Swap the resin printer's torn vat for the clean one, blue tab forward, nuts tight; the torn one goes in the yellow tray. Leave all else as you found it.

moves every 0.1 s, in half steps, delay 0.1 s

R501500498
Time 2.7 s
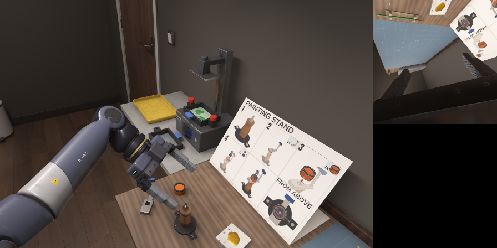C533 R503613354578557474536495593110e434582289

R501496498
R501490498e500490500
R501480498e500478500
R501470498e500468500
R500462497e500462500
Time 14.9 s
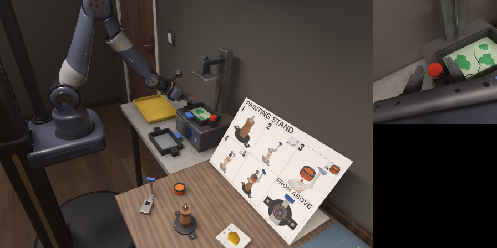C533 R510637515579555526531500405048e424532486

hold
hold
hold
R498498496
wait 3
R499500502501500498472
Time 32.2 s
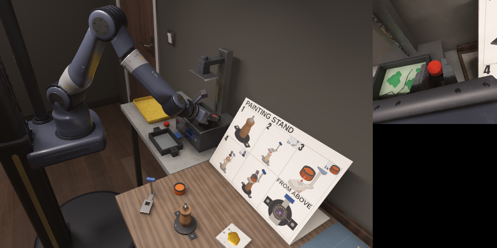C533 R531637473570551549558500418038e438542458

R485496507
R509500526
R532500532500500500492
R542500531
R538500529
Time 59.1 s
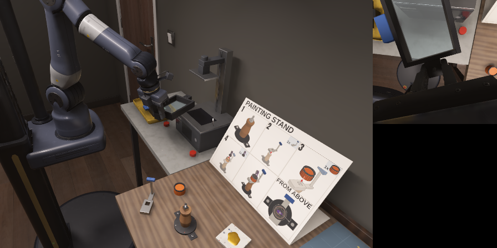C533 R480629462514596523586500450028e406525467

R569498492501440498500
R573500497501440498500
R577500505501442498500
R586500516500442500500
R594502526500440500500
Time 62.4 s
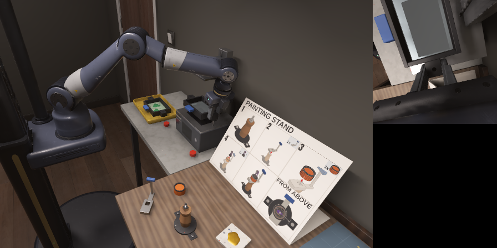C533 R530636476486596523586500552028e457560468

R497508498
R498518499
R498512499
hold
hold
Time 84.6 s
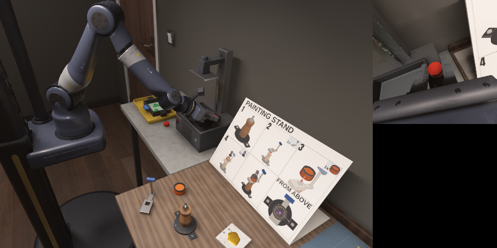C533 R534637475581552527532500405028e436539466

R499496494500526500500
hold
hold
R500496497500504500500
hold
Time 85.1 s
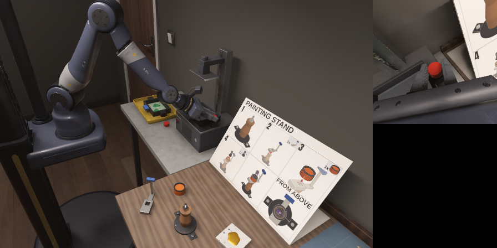C533 R534637475584552516519500402028e435538469

hold
R500496497501502498530
hold
hold
hold
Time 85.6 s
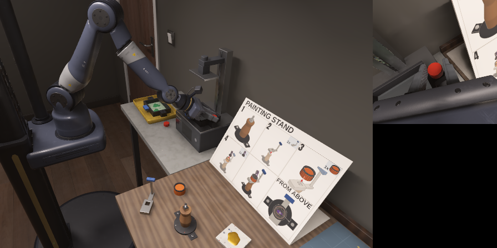C533 R534636475584551515518500402042e435538469

R497500500
hold
hold
R492496497
R483494496
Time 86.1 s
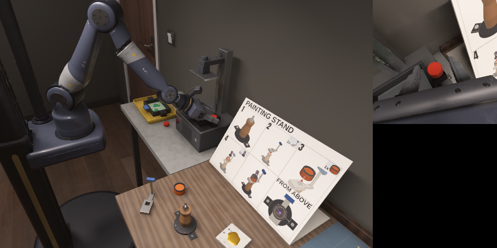C533 R533636475584551515518500402058e435538469

R473492493
R461492490
R441494476501502498500
R422498465502506497500
R416502463501506498500
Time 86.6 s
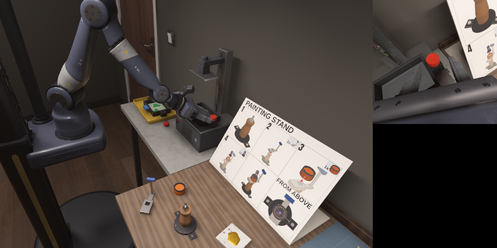C533 R522635471585551514516500401058e427533467

R421508474501504498500
R428518506501498498500
R437528539502492501500
R443534565500484503500
R442538579500480503500
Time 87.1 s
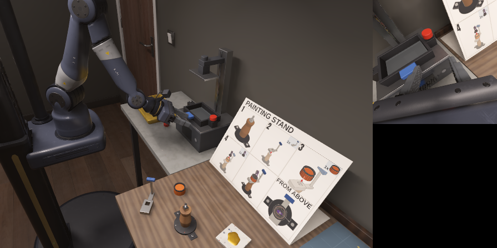C533 R502640472585550516518501402058e425532467

R446536584500478503500
R447536583500478503500
R445540583499476502500
R444540580499476502500
R445542579498476503500
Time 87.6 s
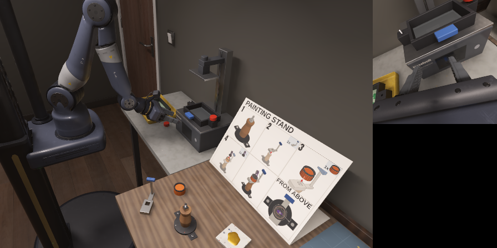C533 R487650495579552533538501407058e434537476

R446546577498474503500
R458552564499478502500
R470554547499484502500
R484534523
R494510508500496500500
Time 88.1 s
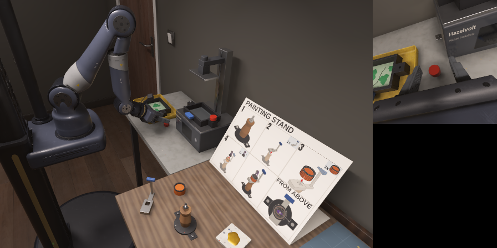C533 R476664512570555545554500416058e446549487

hold
hold
R503506500500500500486
R506514502
R509522504
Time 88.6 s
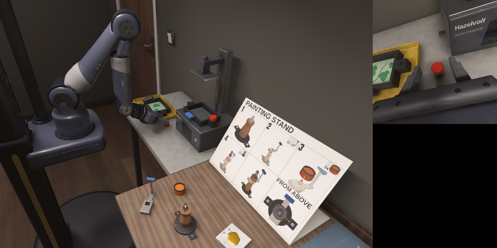C533 R477665512570554546555500416053e448551488

R511526508
R511526508
R508524506
R503512502
hold
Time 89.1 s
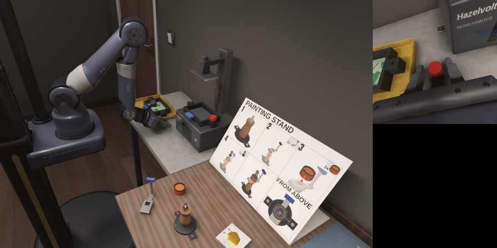C533 R480671514570554546555500416044e453557490

R498500499
hold
R500498497500500500480
hold
hold
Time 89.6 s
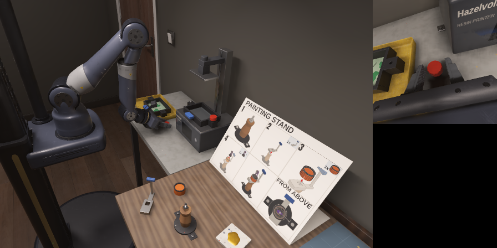C533 R480671514570554546555500416034e453557490

hold
hold
hold
R500500500500500500495
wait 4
R498484499500498500500
R498466499500496500500
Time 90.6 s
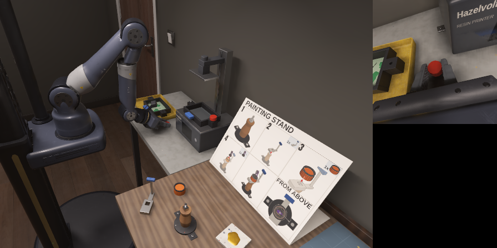C533 R480670514570554546555500417028e452556490

R499440492500492500500
R497420483502486501500
R494412474502486501500
R495414469500486500500
R499420473500486500500
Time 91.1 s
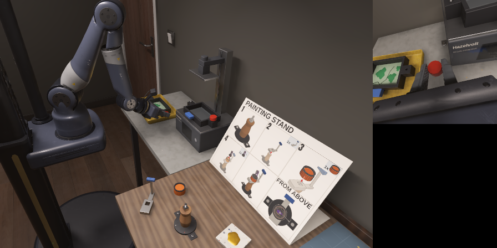C533 R479650509564554554564500423028e431535477

R507426473500488500500
R525438481500488500500
R548444490500488500500
R568452501500486500500
R576464509500486500500
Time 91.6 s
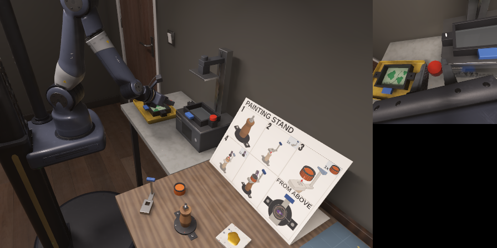C533 R488634505558554561573500431028e415528471

R582480525500486500500
R579494540500488500500
R568502542500492500500
R555504536
R531502519
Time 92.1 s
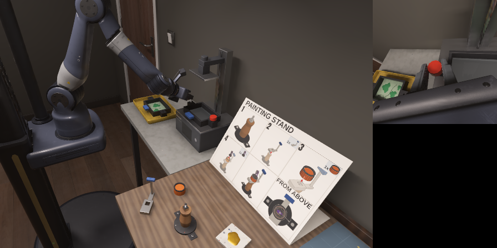C533 R508631514552555566579500438028e427533474

hold
hold
R498498499500498500500
hold
hold
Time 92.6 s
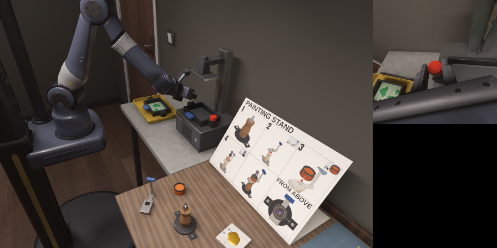C533 R509631515551555566579500439028e428533474

R497510498
R496522499
R497522500
R498514499
R498506499
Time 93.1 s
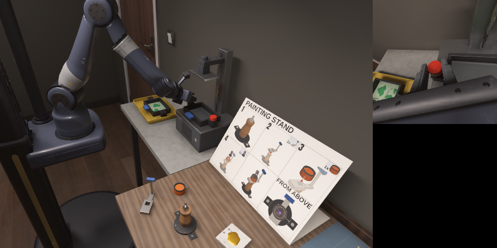C533 R509636515551555566579500439028e431535474

hold
hold
R485500490500500500510
R475502483
R488500479
R509502487
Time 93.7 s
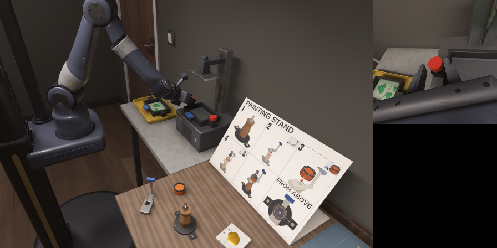C533 R506636513551555566579500439038e430535473

R525502510
R530500533500500500492
R535500544
R533500540
R518502530
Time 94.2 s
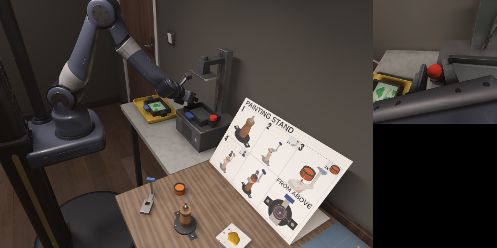C533 R512636519551555567579500439031e434537477

R495502514
R476500488
R465498466
R456500455
R461498458
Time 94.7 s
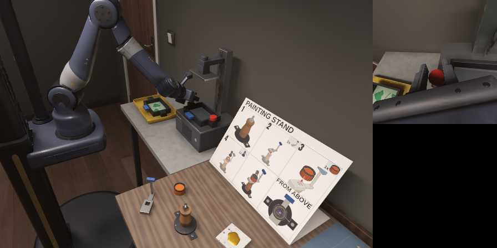C533 R510637517552555566579500438032e432536475

R478498468
R500500486
R522500510
R533500533
R540500540
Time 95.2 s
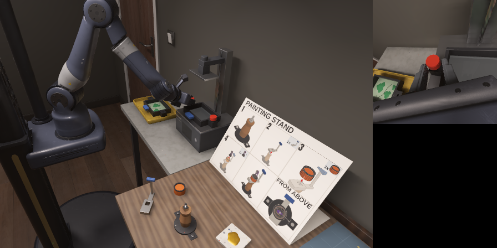C533 R509637514551555567580500439031e433536475

R537500541
R520498531
R495498514
R476498488
R466498464
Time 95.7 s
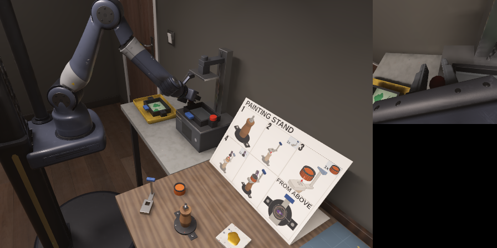C533 R513637522551555566579500439031e434537477

R456500455
R461500458
R479500471
R500500483
R520500509
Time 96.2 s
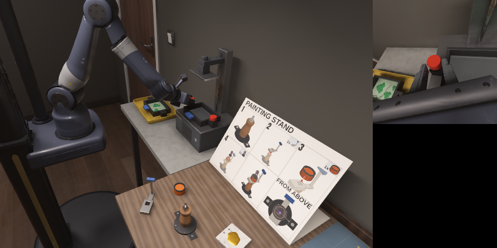C533 R507637512551555566579500439030e431535473

R533500530
R540498540
R536498540
R518498530
R498498513
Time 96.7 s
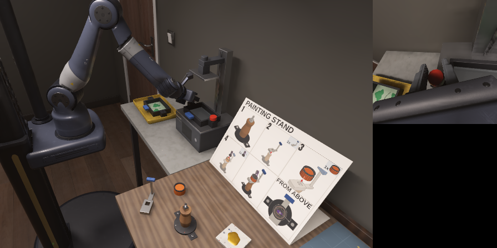C533 R514637521551555566579500439030e435538478

R476498488
R467498467
R459500457
R461498458
R479498471
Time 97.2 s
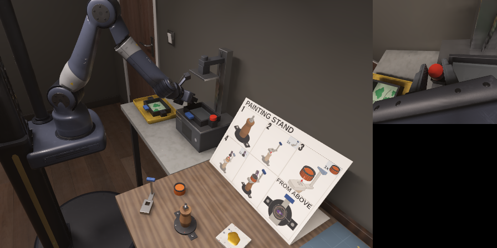C533 R508637515552555566579500438031e431535474

R501500484
R520500509
R531500529
R537502541
R536500540
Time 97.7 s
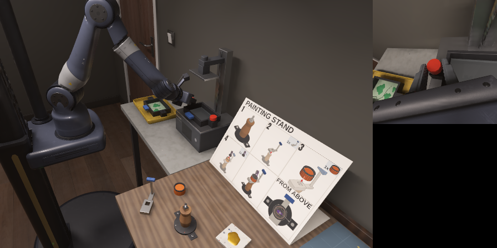C533 R510637517551555567580500439031e433537476

R519500528
R497500515
R477498491
R468496468
R458500456
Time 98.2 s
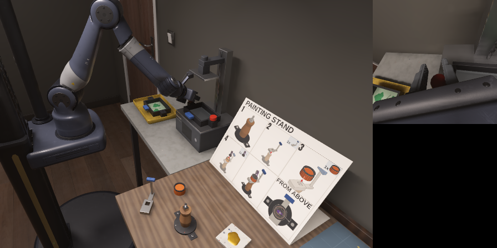C533 R512637520552555566579500439031e433536476

R461498458
R481498472
R502500487
R520500509
R531500529
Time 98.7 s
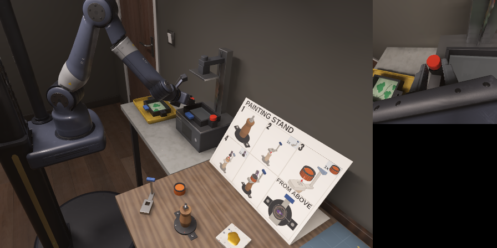C533 R507637513551555567579500439031e431536473

R539502539
R534500538
R518500527
R495500514
R475498490
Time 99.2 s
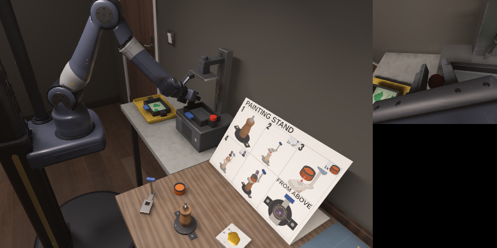C533 R514637521551555566579500439030e434537478

R468496468
R461500458
R461500461
R479500471
R497500481
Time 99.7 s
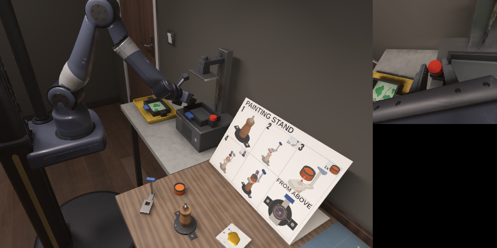C533 R508637513552554566579500438031e431535473

R515500506
R529500528
R539502539
R537500538
R519498528
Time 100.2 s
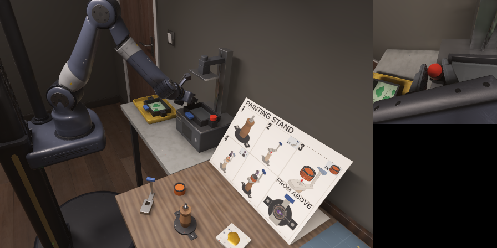C533 R512637519550555567580500440031e434537477

R498498513
R471498485
R463498462
R465502463
R479500485
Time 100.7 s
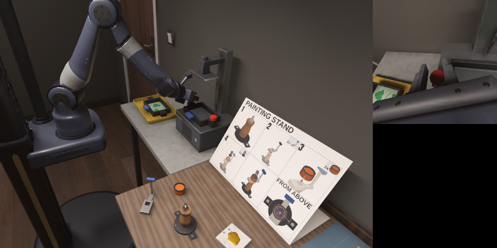C533 R510637517552554566579500439031e432536475

hold
hold
R494500498500500500489
R499500494500502500500
R500500497502514501500
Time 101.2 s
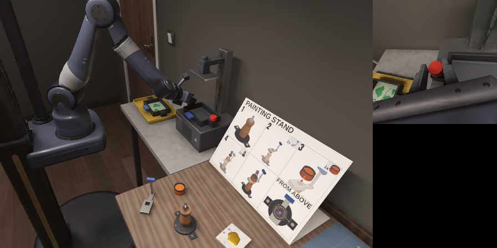C533 R509637515553554566578499438029e432536475

R501500496500530500500
R501498496500540500500
R502498497499542502490
R502498497499542502500
R503498495500542500500
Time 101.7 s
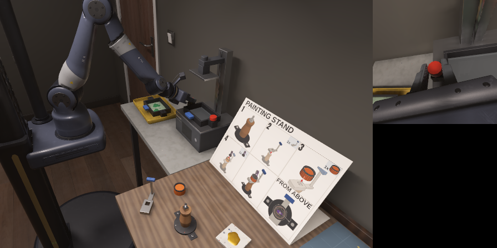C533 R510637515569554548558499418028e426533480

R503498495500540500500
R502498494500538500500
R502496494500538500500
R502496494501538498500
R502498494501528498500
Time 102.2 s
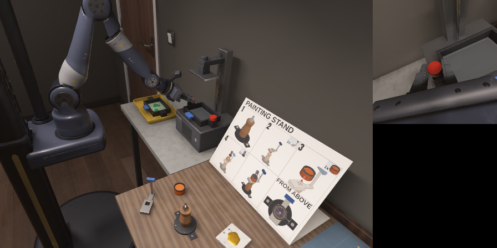C533 R510637514581555522527499404029e423532488

R499498494500514500500
R499498494500506500500
hold
hold
R500498497500500500500
